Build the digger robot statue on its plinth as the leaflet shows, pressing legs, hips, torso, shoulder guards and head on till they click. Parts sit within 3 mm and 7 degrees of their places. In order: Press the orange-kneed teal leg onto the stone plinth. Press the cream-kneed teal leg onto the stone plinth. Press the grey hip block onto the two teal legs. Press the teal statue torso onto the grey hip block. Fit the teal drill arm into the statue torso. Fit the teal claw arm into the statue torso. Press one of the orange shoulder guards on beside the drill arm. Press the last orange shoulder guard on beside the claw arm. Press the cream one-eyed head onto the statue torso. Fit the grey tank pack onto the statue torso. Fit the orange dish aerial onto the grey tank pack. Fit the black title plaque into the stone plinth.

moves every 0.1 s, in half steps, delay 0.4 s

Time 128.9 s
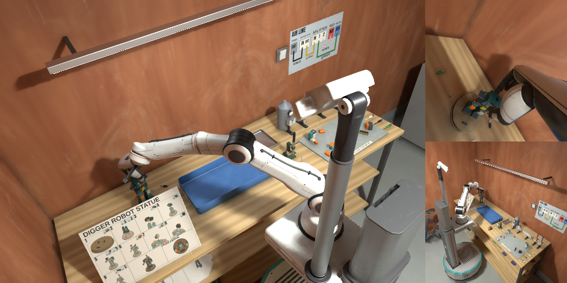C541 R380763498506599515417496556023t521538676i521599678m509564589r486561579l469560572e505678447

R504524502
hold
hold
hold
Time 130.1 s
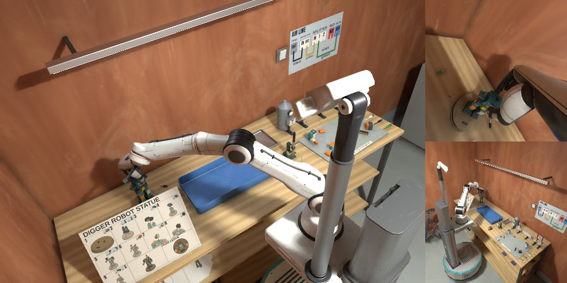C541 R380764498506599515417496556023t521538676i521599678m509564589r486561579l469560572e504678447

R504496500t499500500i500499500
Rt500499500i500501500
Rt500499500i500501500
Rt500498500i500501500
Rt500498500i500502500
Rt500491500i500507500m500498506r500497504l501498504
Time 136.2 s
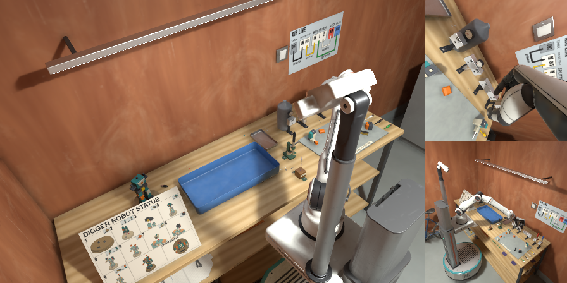C541 R645764619541587528442501582024t521535676i522598679m509561606r486557594l470555585e602665486

R548554525506502496500
R526544516
R509530508
R500516504
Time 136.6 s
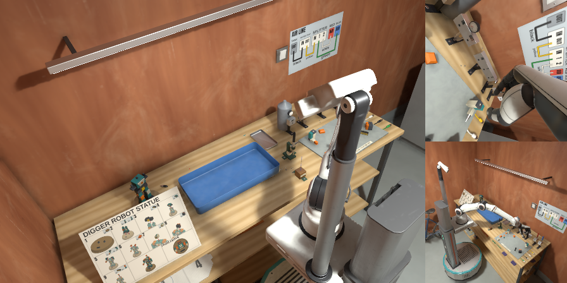C541 R670776630545585528445501583024t521535676i522598679m509561606r486557594l470555585e614688497

hold
hold
hold
hold
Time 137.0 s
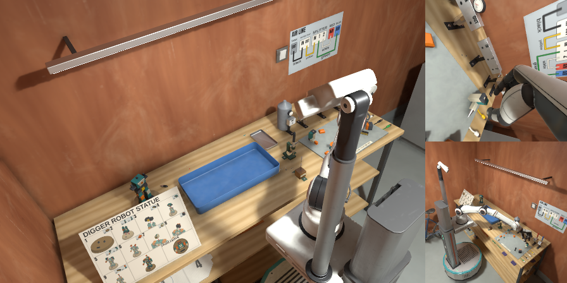C541 R675784633546584529446500584024t521535676i522598679m509561606r486557594l470555585e619702501

hold
R497498497
R495498496
R493498495
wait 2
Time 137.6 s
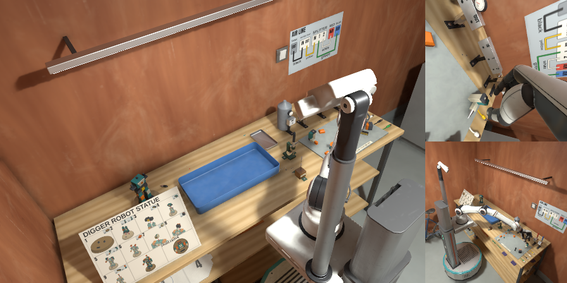C541 R675785633546583530445500584024t521535676i522598679m509561606r486557594l470555585e618702501

hold
R497506497498500499500
R493516495496500498500
R492524494
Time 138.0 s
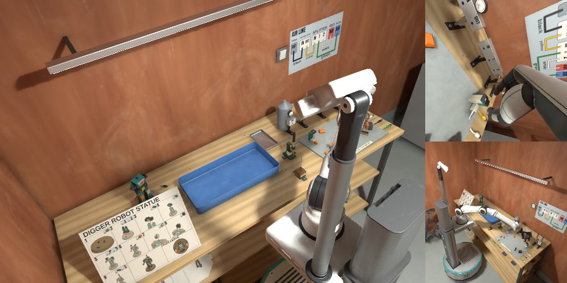C541 R674785633546583530445500584024t521535676i522598679m509561606r486557594l470555585e618701501

R493524495499500497500
R498522495
R499516497t500503500i499495499
R501510498500500500500t500505500i499493499
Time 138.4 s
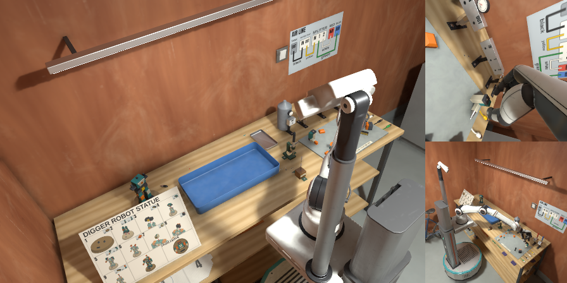C541 R674787632547584529445502584024t521535676i522598679m509561606r486557594l470555585e618702501

R499506497
Rt500504500i500495500
Rt500503500i500496500
Rt500504500i500496500
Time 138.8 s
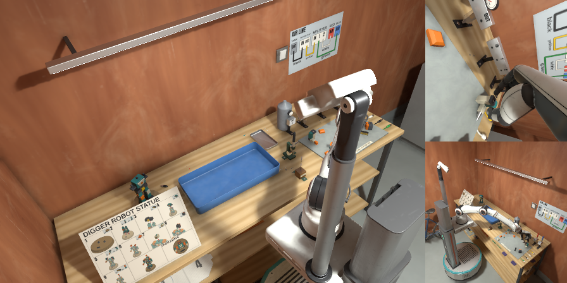C541 R673792632547583528445503584022t521536676i522597678m509561606r486557594l470555585e618703502

Rt500504500i500495500
Rt500504500i501495500
Rt500504500i501500500
Rt500499500i500498500
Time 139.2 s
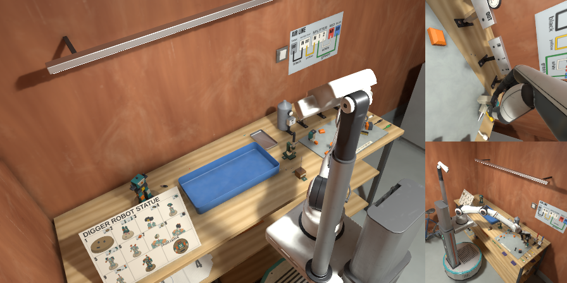C541 R673793632547583528445503584013t521541676i522590678m509561606r486557594l470555585e618704502

Rt501506498i501491497m500500498r500501498l500500499
Rt501514496i502483495m500499495r500500496l500500496
Rt502519494i503479493r500500496l501500496
Rm500500495r500500496l501501496
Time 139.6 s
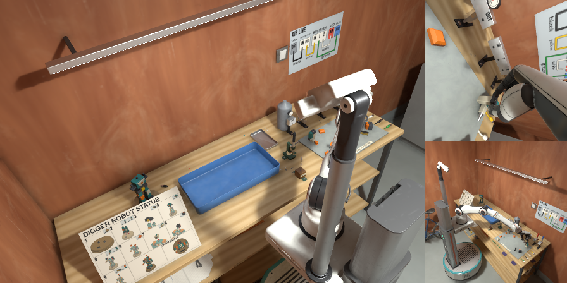C541 R673793632547583528445503584008t521545677i522588679m509561606r486557594l470555585e618704502

Rm500500495r500500496l501501496
R499494497r499500496
R499484497m500500496r499501496l500501497
R499468497m500500496r500501496l500501497
